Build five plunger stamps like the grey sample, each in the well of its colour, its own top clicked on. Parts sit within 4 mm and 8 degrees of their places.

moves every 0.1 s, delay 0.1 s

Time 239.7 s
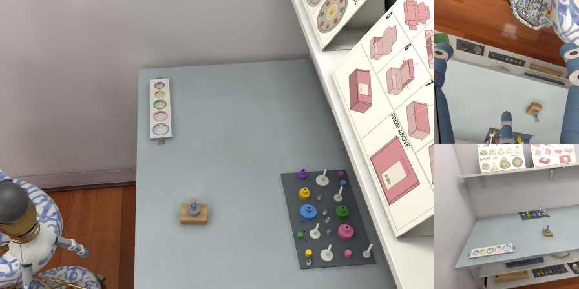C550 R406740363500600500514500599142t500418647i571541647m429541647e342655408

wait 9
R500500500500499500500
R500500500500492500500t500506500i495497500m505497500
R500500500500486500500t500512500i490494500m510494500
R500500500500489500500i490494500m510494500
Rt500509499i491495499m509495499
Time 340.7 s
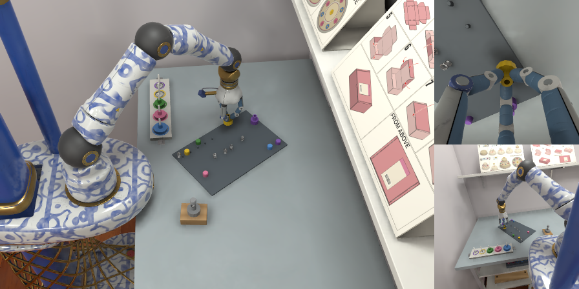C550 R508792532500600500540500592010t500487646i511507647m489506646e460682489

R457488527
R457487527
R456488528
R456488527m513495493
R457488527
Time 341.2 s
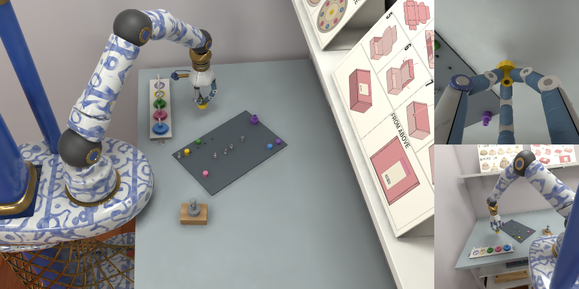C550 R484786547500600500540500592010t500487646i511507647m489506646e447676494

R457488527
R457488528
R457488528
R457488527
R459491525
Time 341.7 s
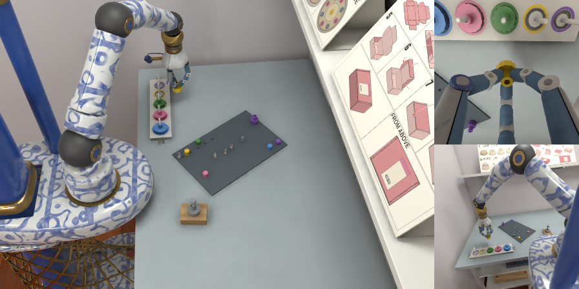C550 R461779561500600500540500592010t500487646i512507647m489506646e435674498

R464497523
R472505518
R481514512
R489517507
R495515503e496507507
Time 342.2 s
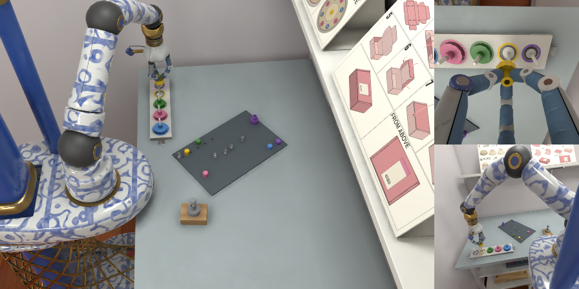C550 R446782571500600499540501592010t500487646i512507647m489506646e428676504

R499509500
R500504500t500509496i486491491m514496493
hold
hold
hold
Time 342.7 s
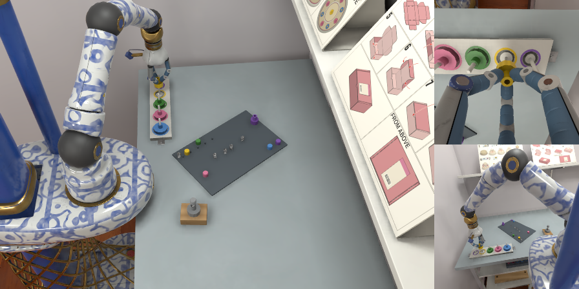C550 R445785571500600500540500592010t500487646i512506647m490507646e427679506

R500500499
R500502499
R500506499i484493491m512494493
R500509499
R500512500
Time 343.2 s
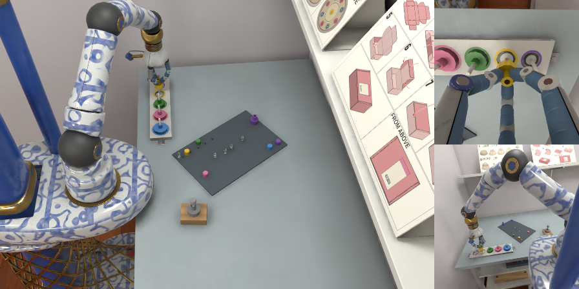C550 R445787571500600500540500592010t500487646i512506647m490507646e427679506

R499513500
R500513500
R500513499
R500510499
R500507499
